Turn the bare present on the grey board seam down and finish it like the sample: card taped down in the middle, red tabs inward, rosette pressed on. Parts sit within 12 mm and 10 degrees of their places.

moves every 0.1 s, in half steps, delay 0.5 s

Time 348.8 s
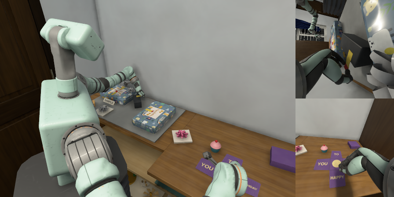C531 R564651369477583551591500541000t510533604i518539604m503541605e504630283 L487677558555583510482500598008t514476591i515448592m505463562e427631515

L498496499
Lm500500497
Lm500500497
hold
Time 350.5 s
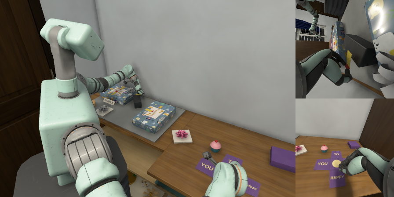C531 R564651369477583551591500542000t510533604i518539604m503541605e504630283 L487673558555583510482500598007t515475591i515449592m505463556e424631515

L520472437498436499500e439550465
L522480438498434499500e457546464
L524486439497436501500e472536469
L526490439496436500500e486530472
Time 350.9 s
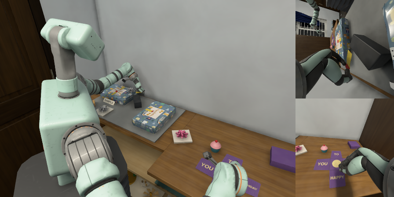C531 R564651369477583551591500542000t510533604i518539604m503541605e504630283 L488667553550584521463499593007t515475591i515449592m505463556e413637513

L525492441496434498500e503530473
L523494442498434499500e523534473
L523496442498436499500e544538469
L524498443496434498500e562542461
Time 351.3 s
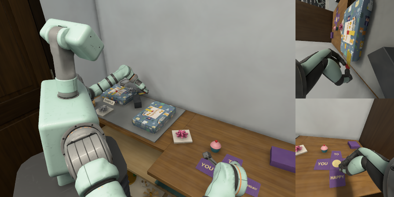C531 R564651369477583551591500541000t510533604i518539604m503541605e504630283 L493663541533585541424498564007t515475591i515449592m505463556e402646506

L525498446496434498500e580542451
L524500445496434498500
L524502445496434498500
L524504445498434499500
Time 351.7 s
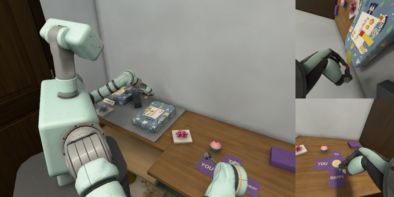C531 R564651369477583551591500542000t510533604i518539604m503541605e504630283 L498662527507586551401500514007t515475591i515449592m505463556e406653499

L524508445497432501500
L523516447497432501500
L522522449498436499500
L515530459498450499500
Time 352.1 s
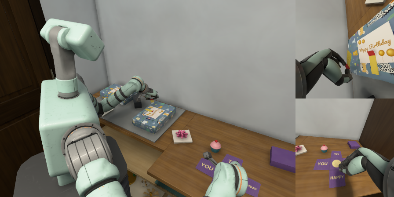C531 R564651369477583551591500541000t510533604i518539604m503541605e504630283 L503663516486587547404501471007t515475591i515449592m505463556e424662486

L509532473500468500500
L503520488500484500500
L499506497t500497498i500503499
hold
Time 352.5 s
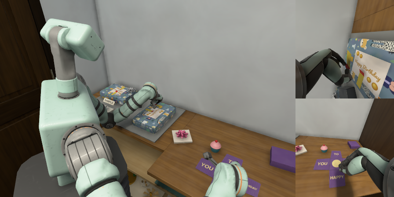C531 R564651369477583551591500541000t510533604i518539604m503541605e504630283 L508667502465588531434500425007t515475591i515449592m505463556e444665465

hold
Lt500498500i500503499
Li500503499
Lt500497502i500504501m500500506
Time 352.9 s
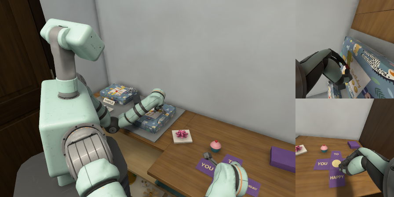C531 R564651369477583551591500542000t510533604i518539604m503541605e504630283 L509671500461588527443500418007t515475591i515449592m505463556e447665459

Lt500496501
Lt500496501i500504501
L497498501499500497500t500503500i499493500
L497498501495498491500t499510500i498486499
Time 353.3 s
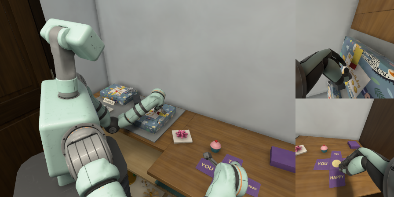C531 R564651369477583551591500541000t510533604i518539604m503541605e504630283 L509671500461588527442500418002t515472589i516453591m505463556e447665459

L497500501491494485500t499512500i498485499
L498500499487492479500t499510501i498489500
L498502499485492474500t499506500i499495500
L496502498483490473500
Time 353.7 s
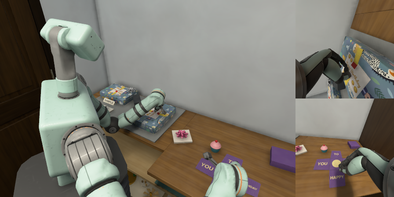C531 R564651369477583551591500541000t510533604i518539604m503541605e504630283 L509671500462589527442500418000t515469591i516456592m506464562e447665459

L496502500483490473500t500501499i500499500
L497502501483492473500e479508508
L498502499485492474500e476508520
L497502501489492480500
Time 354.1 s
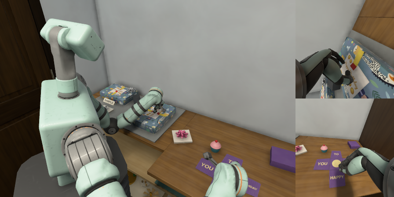C531 R564651369477583551591500542000t510533604i518539604m503541605e504630283 L509672499475595517447501415017t514481591i514440591m506463562e445666458

L497500501493494486500e487504510
hold
L498498499499500497500
L498498499
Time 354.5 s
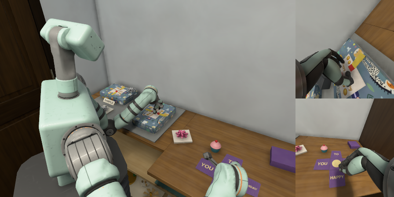C531 R564651369477583551591500541000t510533604i518539604m503541605e504630283 L510673499494600504453500412018t514482590i514439591m506463562e441668458

hold
L497500501
L497508501e493500510
L497514501e488500519
